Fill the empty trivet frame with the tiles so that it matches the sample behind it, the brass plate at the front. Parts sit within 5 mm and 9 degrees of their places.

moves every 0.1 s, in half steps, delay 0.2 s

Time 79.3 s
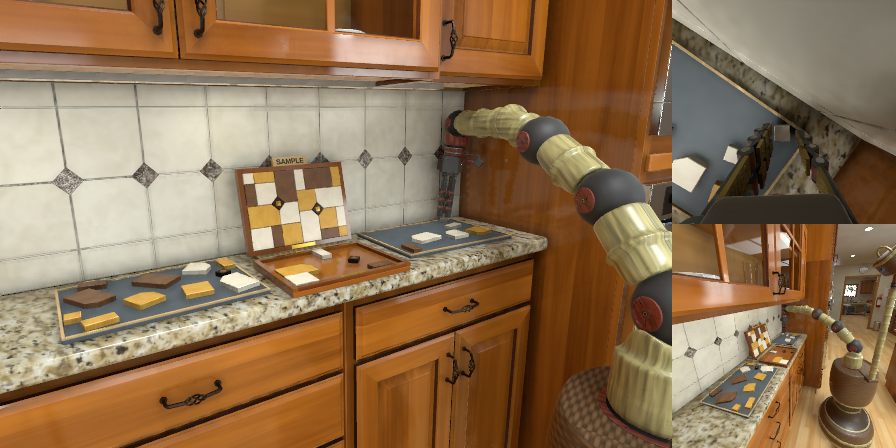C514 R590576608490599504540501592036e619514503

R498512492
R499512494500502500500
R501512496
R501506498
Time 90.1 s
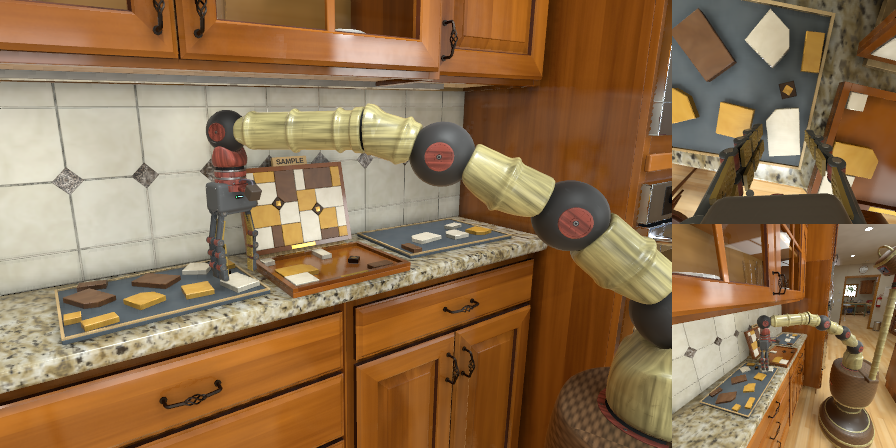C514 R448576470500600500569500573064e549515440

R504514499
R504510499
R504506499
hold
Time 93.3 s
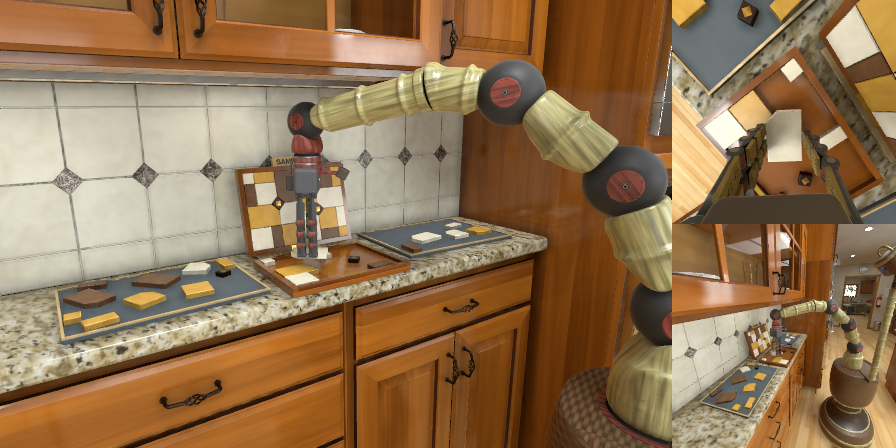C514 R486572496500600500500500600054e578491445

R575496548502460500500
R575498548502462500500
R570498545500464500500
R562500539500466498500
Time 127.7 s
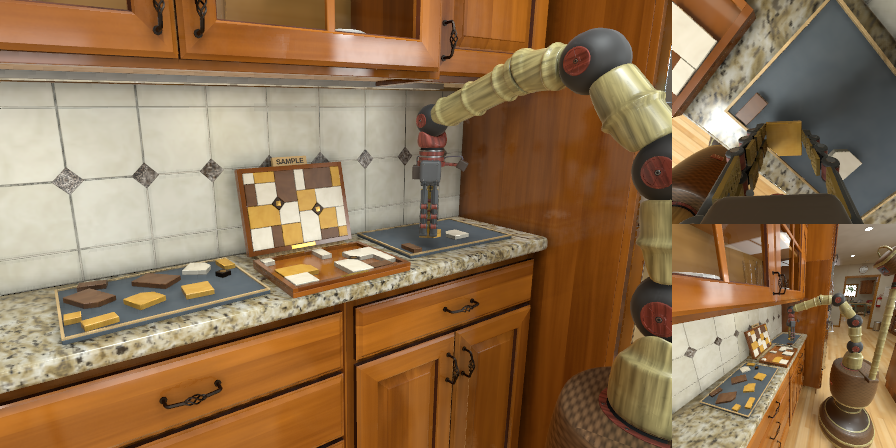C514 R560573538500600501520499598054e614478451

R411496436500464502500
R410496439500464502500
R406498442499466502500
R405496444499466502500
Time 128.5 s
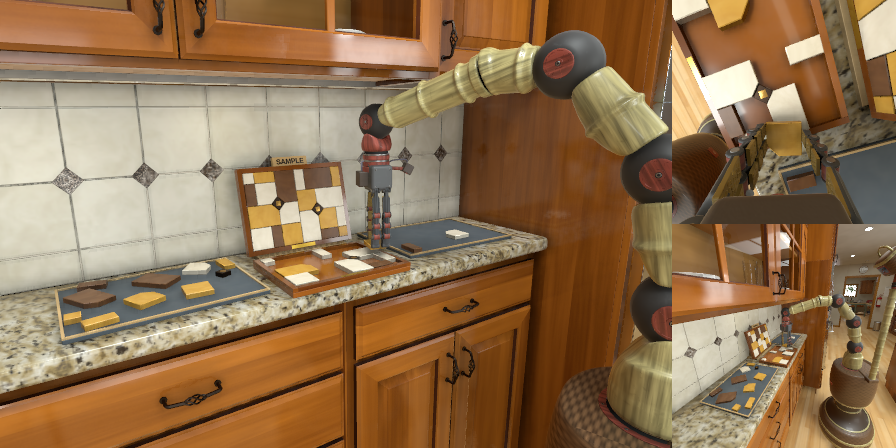C514 R522572513501600500471500596054e600481446

R434498474499476502500
R449498483499482502500
R467498489500488502500
R482500494500494502500
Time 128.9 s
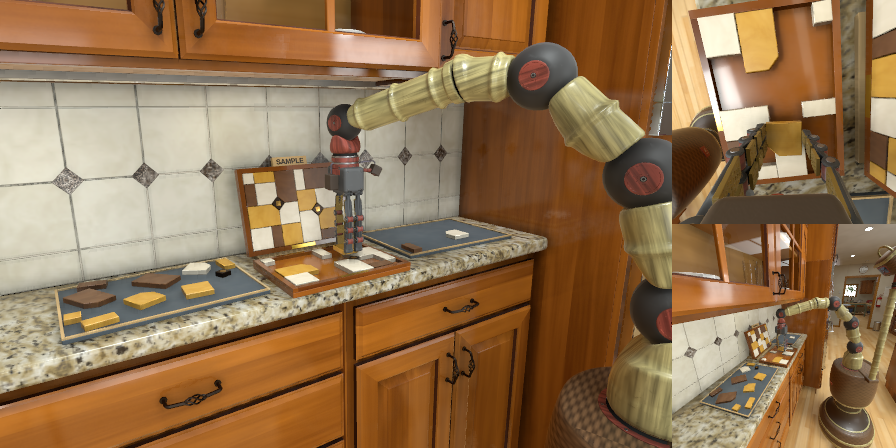C514 R505573506501600500452501588054e589485446

hold
hold
hold
hold
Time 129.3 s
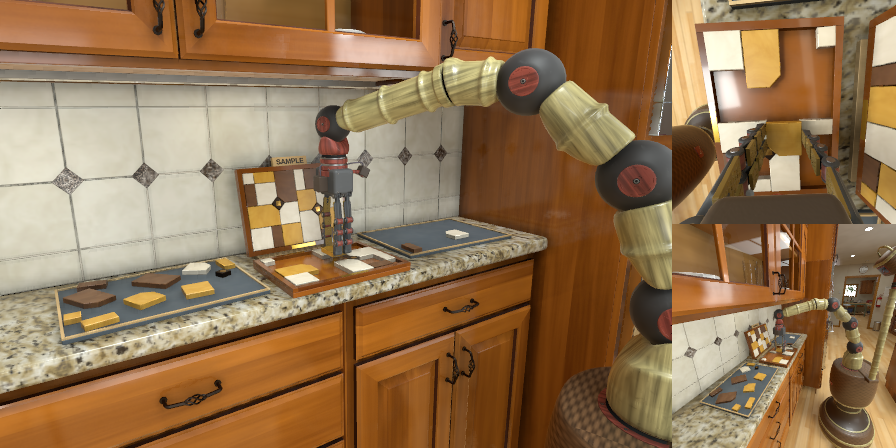C514 R499574504500600500447500585054e586487447

hold
R505498503
hold
hold
hold
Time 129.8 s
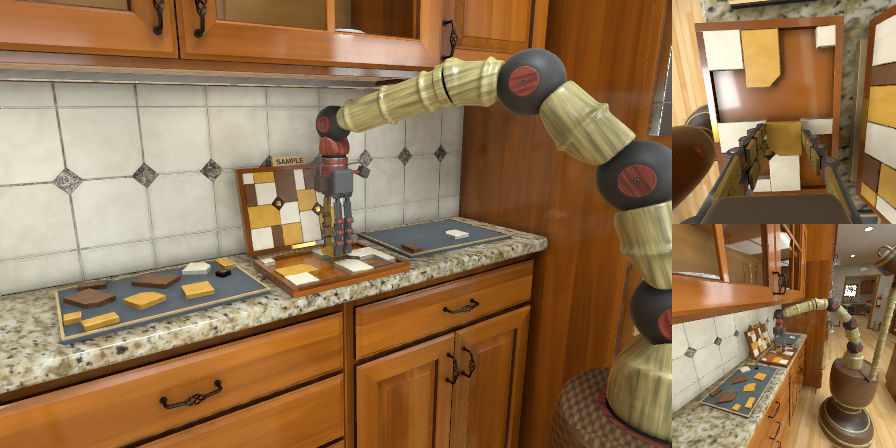C514 R500574504500600500448500585054e586487447

R504498499500498500500
R504500499
R504504499
R504504499
R504508501
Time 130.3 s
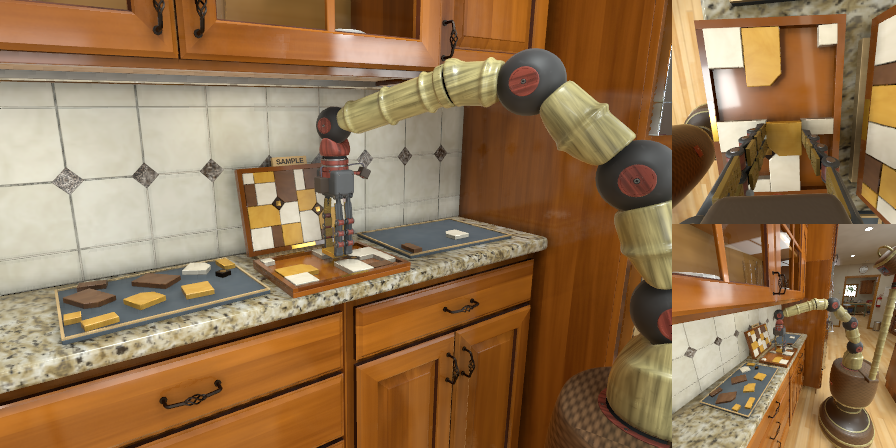C514 R500574504500600500447500585054e586487447

R504510501
R504508501
R504502501
hold
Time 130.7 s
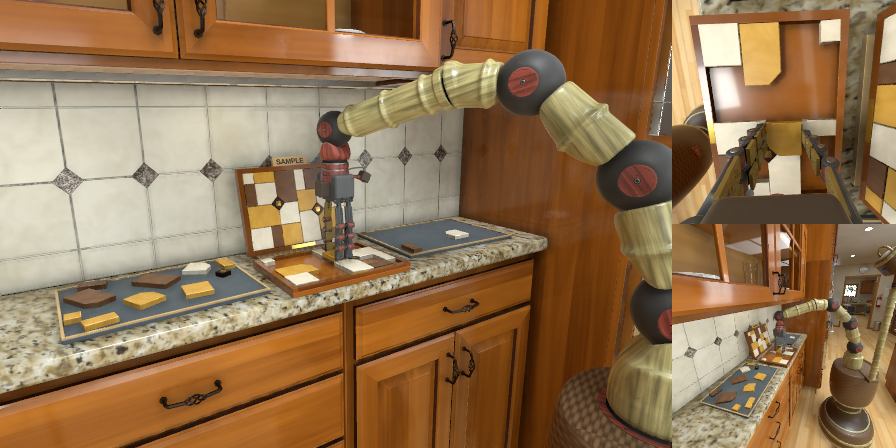C514 R500577504500600500447500585054e586487447

hold
R504496499
hold
hold
R502496500500500500510
R502496501500500500507
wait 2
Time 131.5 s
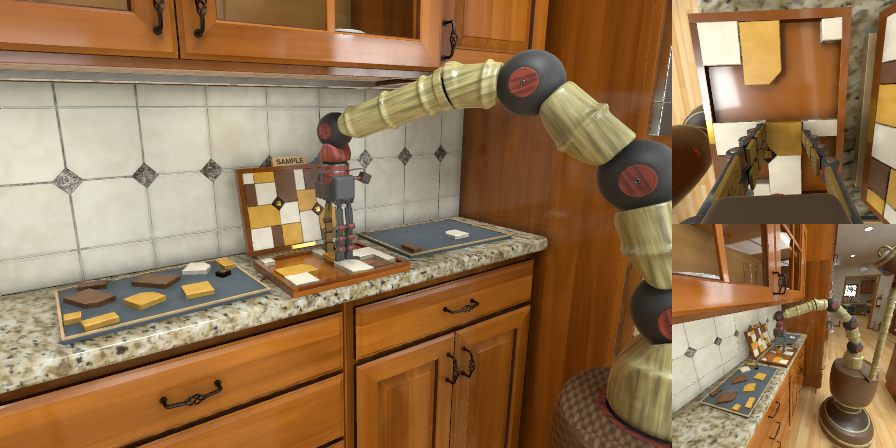C514 R500577504500600500447500585054e586487447

R504496499
hold
hold
hold
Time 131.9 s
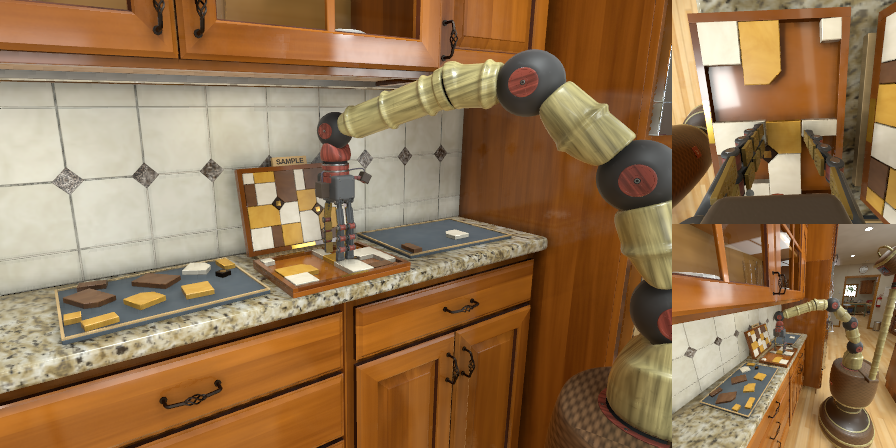C514 R500577504500600500447500585061e586487447

R502494500
R502488500
R508484500
R516482500
R533480501
R552480502
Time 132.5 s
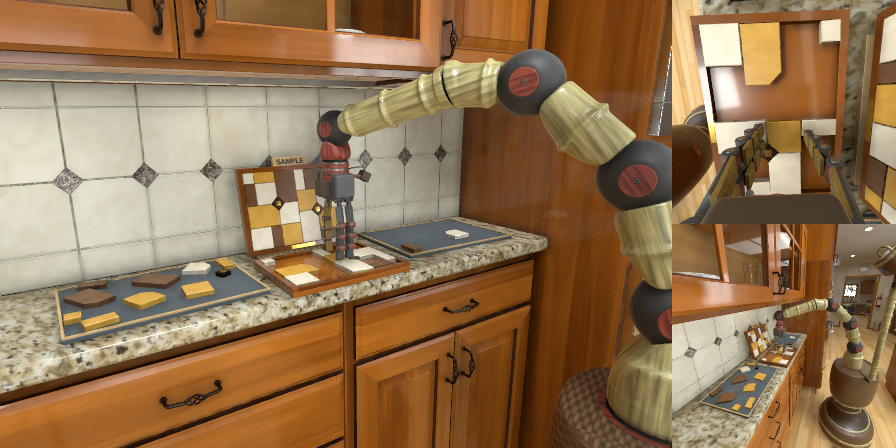C514 R500576504500600500447500585061e587487447

R574484508
R594486515
R604490525
R607492537
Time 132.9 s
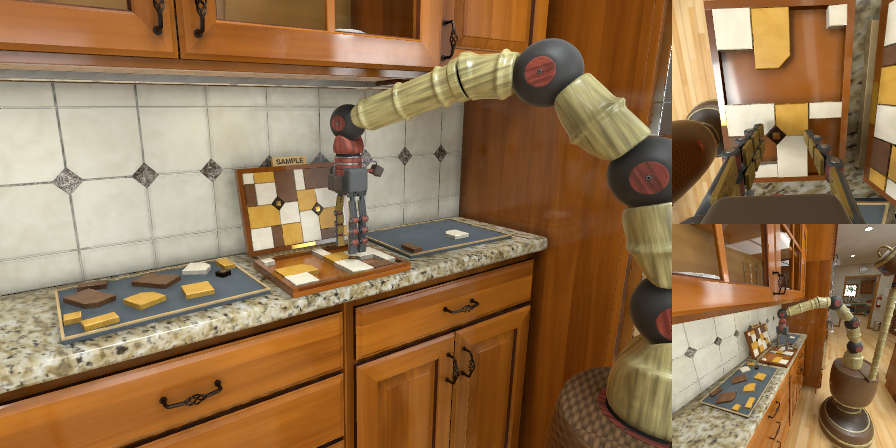C514 R510573505500600500447500585061e594482444

R603496548
R600496559
R596496568
R591496573
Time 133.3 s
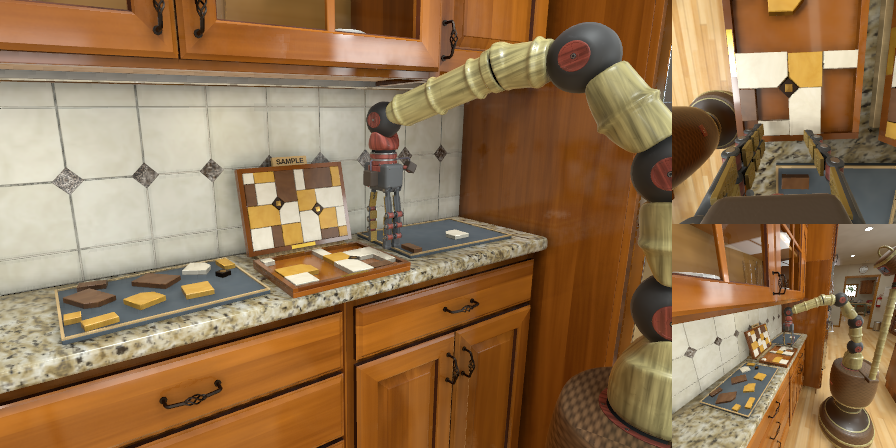C514 R530572512499600500447500585061e606478442

R587498576
R584498579
R581496584501500498503
R579496584
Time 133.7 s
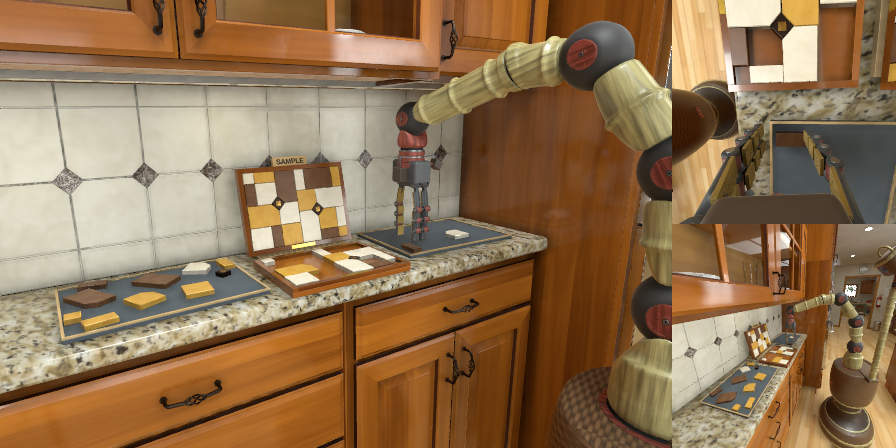C514 R549572526499600499447500585061e612477446

R579498584
R581500582502502500500
R579502576
R573504567
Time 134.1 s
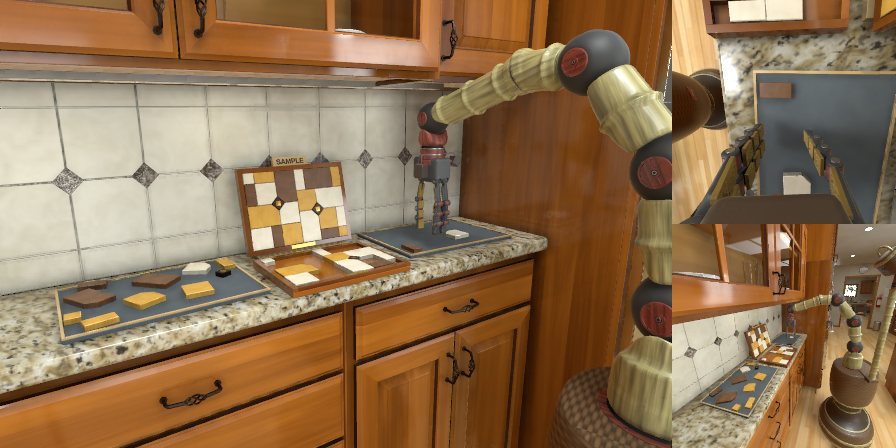C514 R565572543500600499447501585063e615479454

R564508555
R553510541
R539512526
R524510515
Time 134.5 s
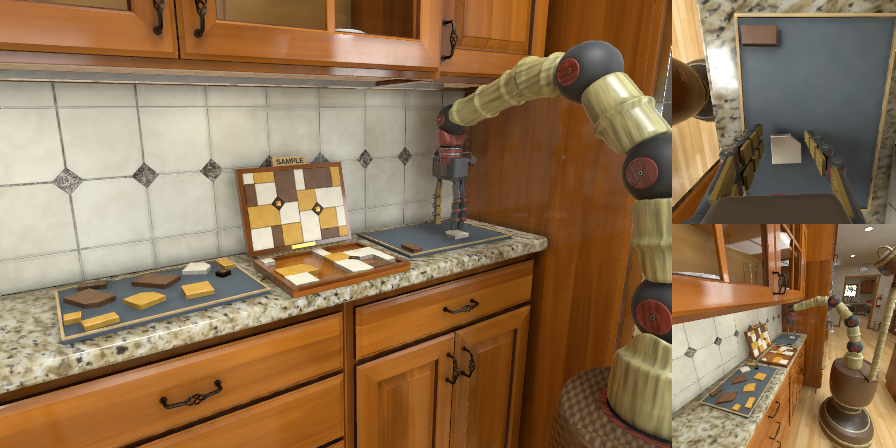C514 R580573558499600499447501585064e618482462

R512506507
hold
hold
R501496496
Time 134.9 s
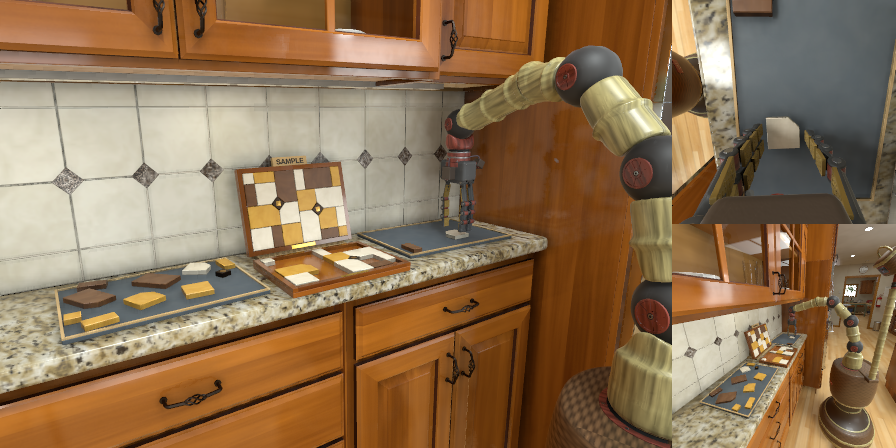C514 R586576562500600499447500585064e620483465

hold
hold
hold
R497496497
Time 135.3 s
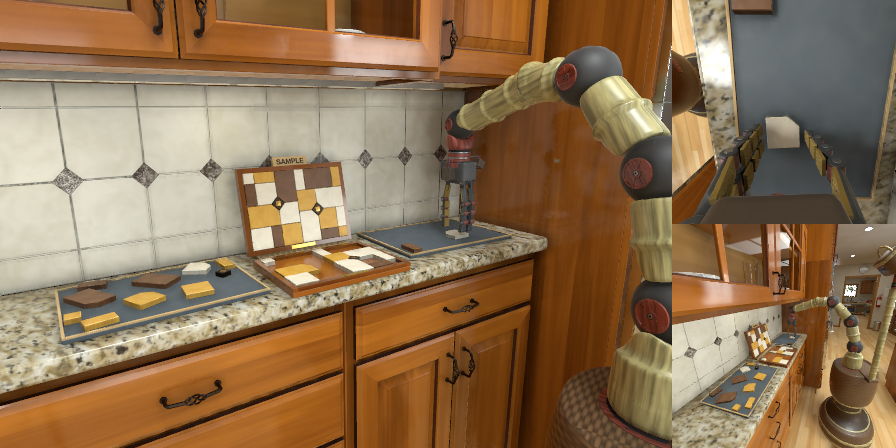C514 R586576562500600500447500585064e620483465

R497496495
hold
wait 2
R501502496
R501508494
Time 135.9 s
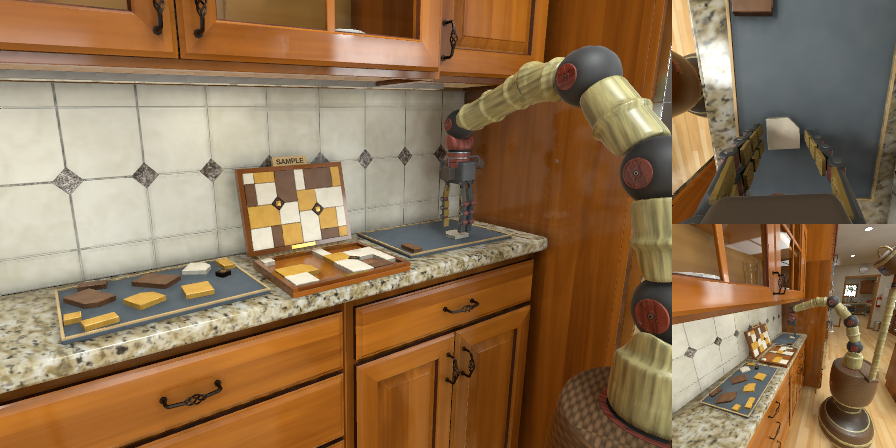C514 R586576562500600500447500585064e620483465

R501512494
R501514496
R501512498
R501508498
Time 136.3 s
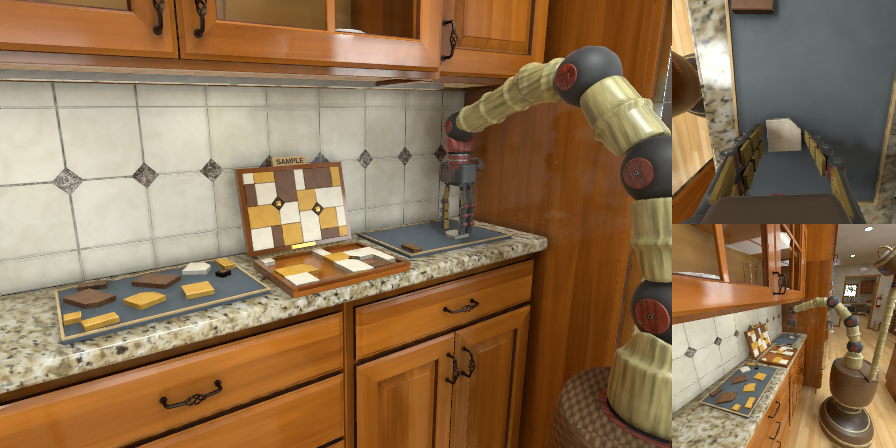C514 R586578561500600500447500585064e620483465

hold
hold
R501496496502500500487
hold
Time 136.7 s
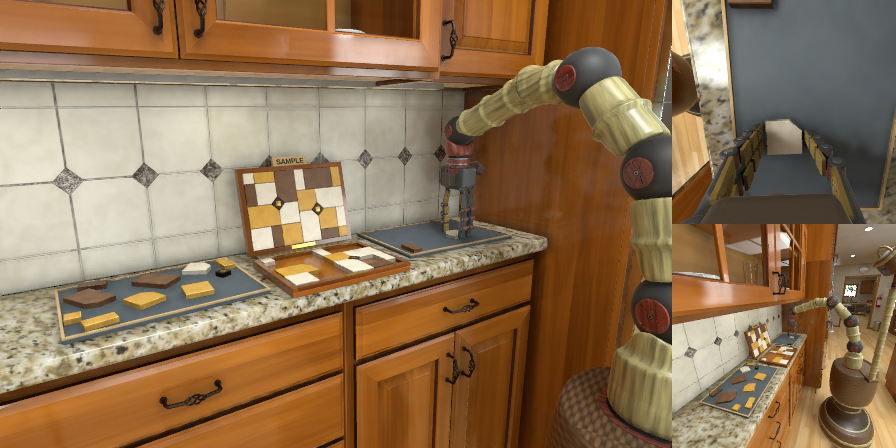C514 R586580561500600500447500585064e619484465

hold
hold
hold
hold
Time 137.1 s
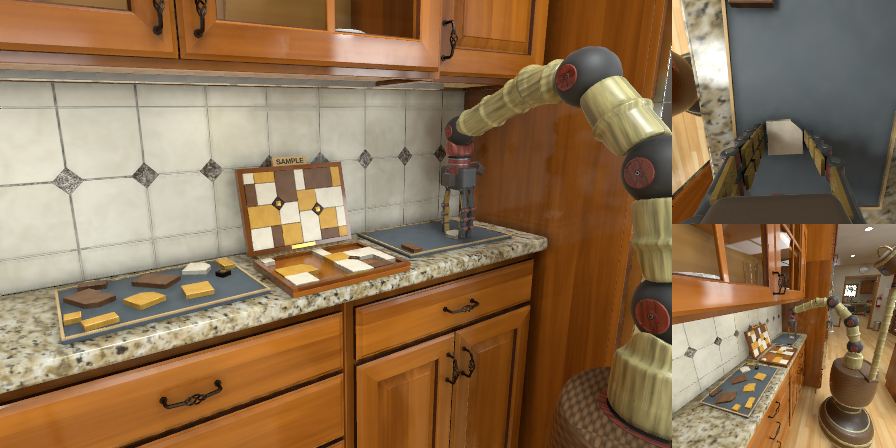C514 R586580561500600500447500585060e619484465

R500496498
R500496498500500500495
R500494498
R501486498
R499474496
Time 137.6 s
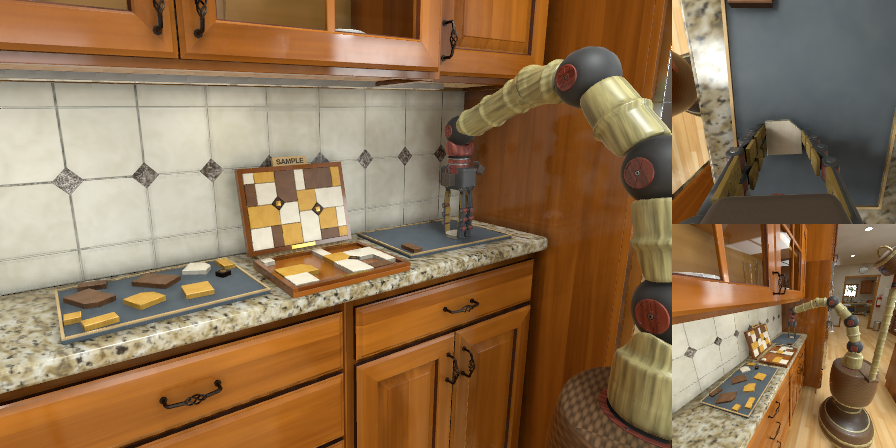C514 R586580561500600500447500585054e619484465

R494464491
R484462483
R469470474
R456478461
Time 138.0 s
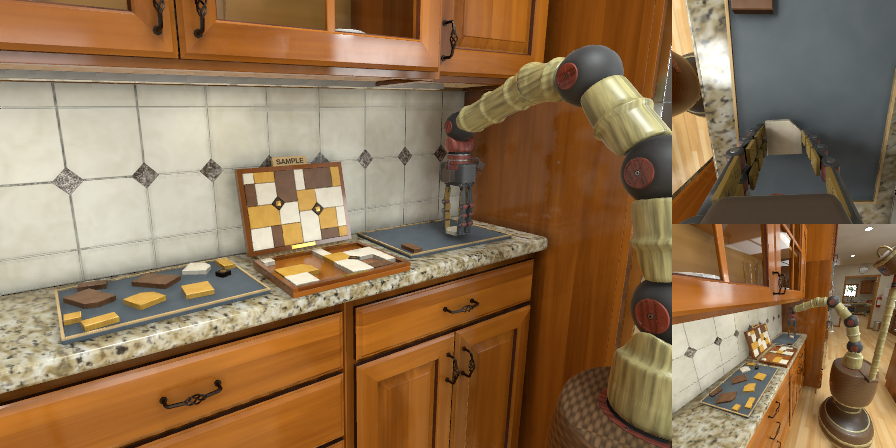C514 R585577561500600500447500585054e620483464

R438488445
R425492433
R419494424
R418494422
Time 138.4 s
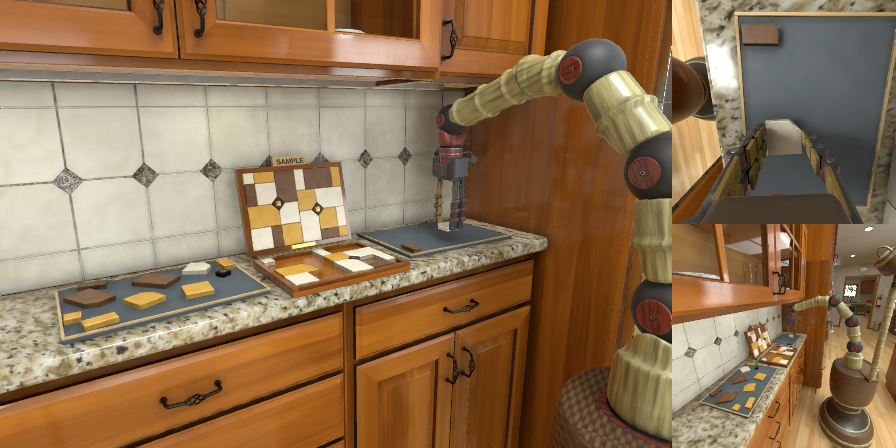C514 R577573554500600501448500585054e618481459

R418494420
R418496420
R416496421
R416496421
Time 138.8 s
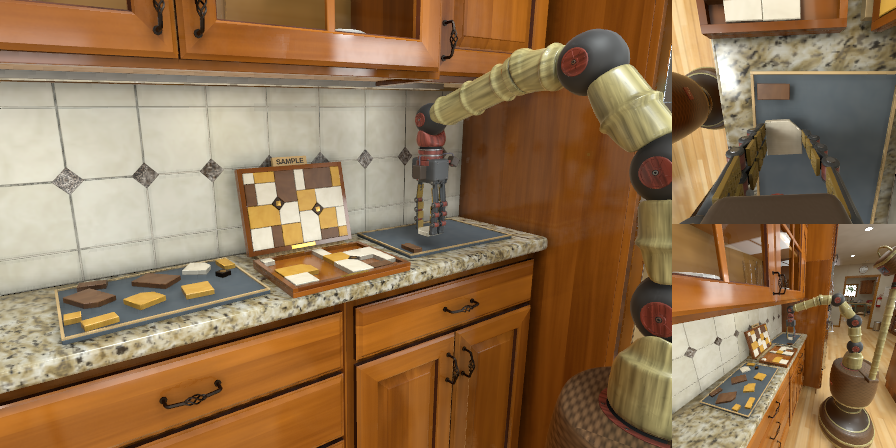C514 R560572539501600501448500585054e614478451

R416496423
R416496423
R415496425
R413496428
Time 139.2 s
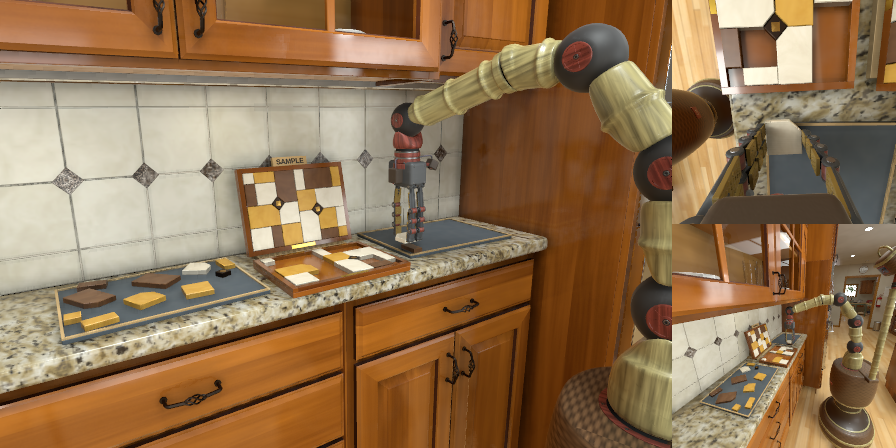C514 R543572523501600501448500585054e609478445

R412496430497500503500
R410498432
R407498437
R406500442
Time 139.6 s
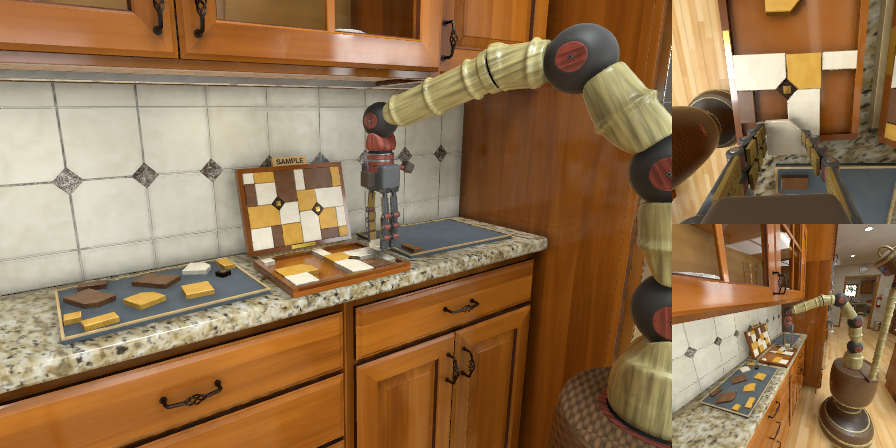C514 R525572508501600501448500585054e603478442

R411498451
R419500459
R434500470
R449502477
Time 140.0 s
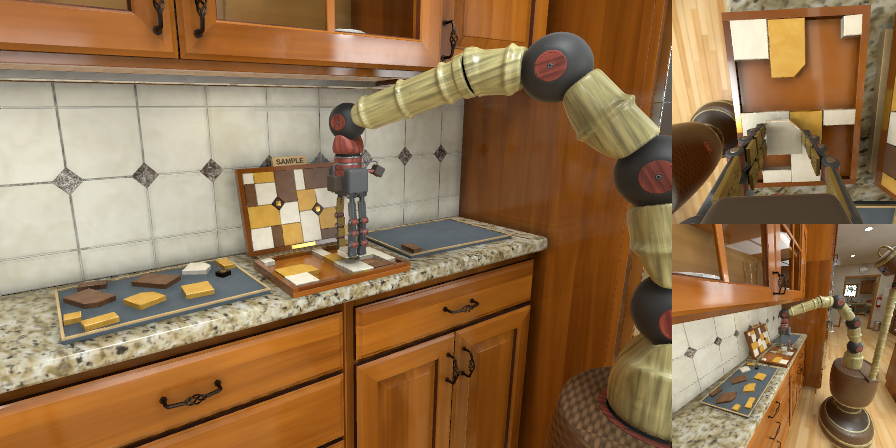C514 R505572496501600500448500585054e592482441

R466502487
R482500492
R493500497
R500496500
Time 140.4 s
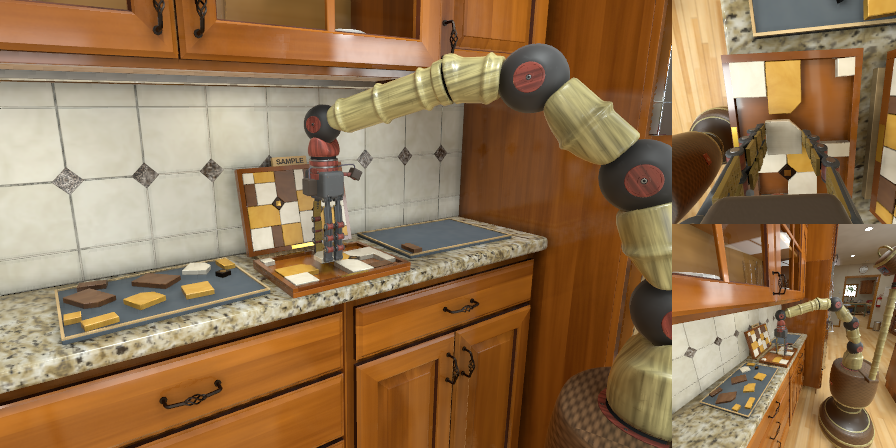C514 R493573491500600500448500585054e585486442

hold
hold
hold
hold
R505496503
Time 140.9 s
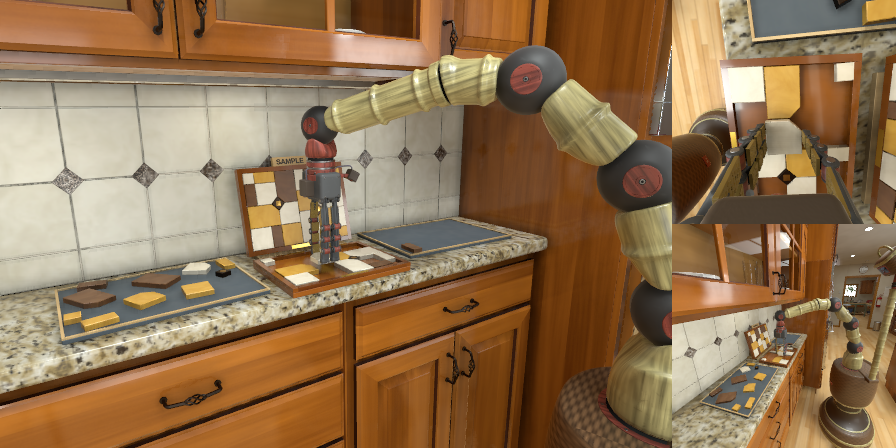C514 R492574491500600500447500585054e584486442

hold
hold
R504496501
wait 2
R504498499502498500500
R504502499
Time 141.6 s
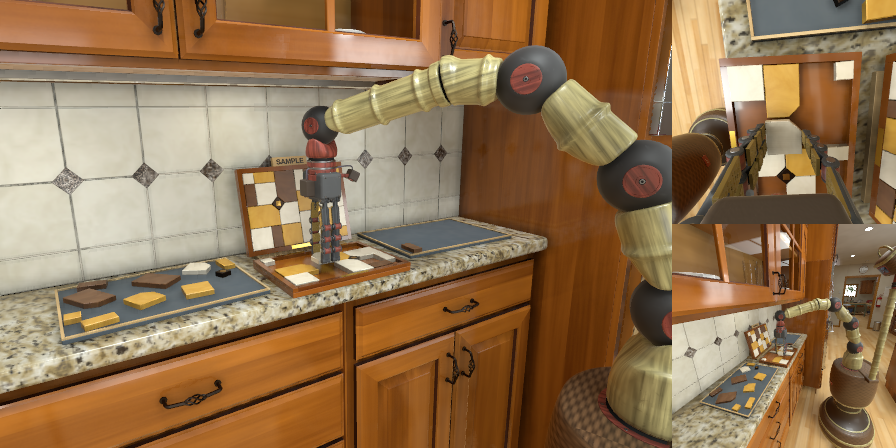C514 R493574491500600500447500585054e584486442

R502506500
R502508501
R502512501
R504516501
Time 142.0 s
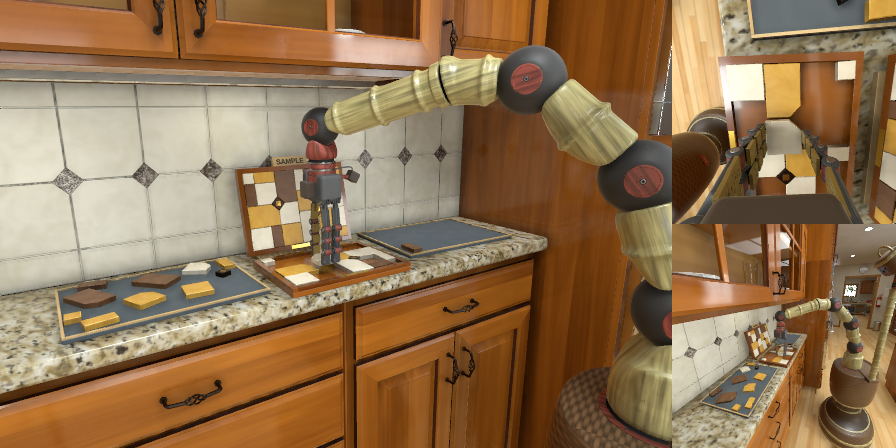C514 R493575491500600501447499585054e584486442

R504514499
R504508499
hold
hold
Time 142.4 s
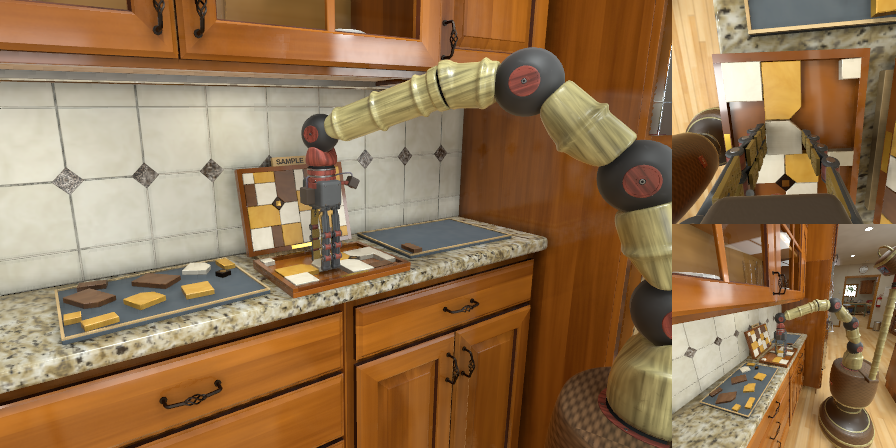C514 R493579492500600501447500585054e583487442

hold
R502496500500500500510
R502496501500500500507
hold
hold
